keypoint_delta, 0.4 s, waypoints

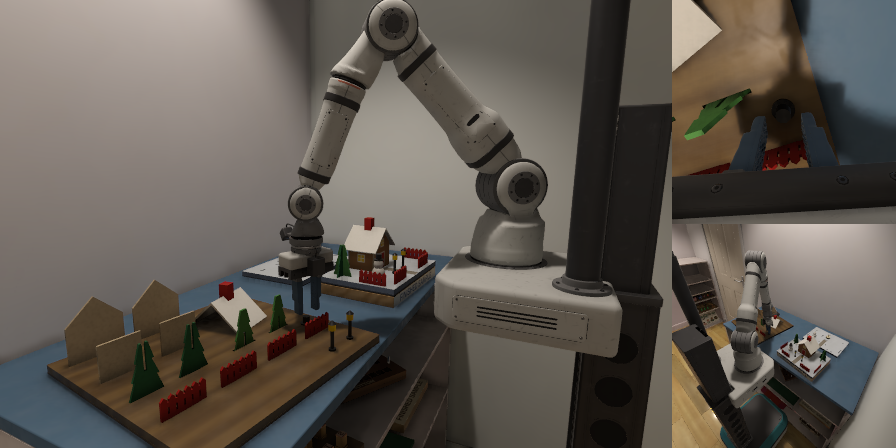R -63 328 857, 0 100 0, 77 0 64, 32. Base. Camera 387, 0 17 98, 100 0 0

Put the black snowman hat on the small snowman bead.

R498523501
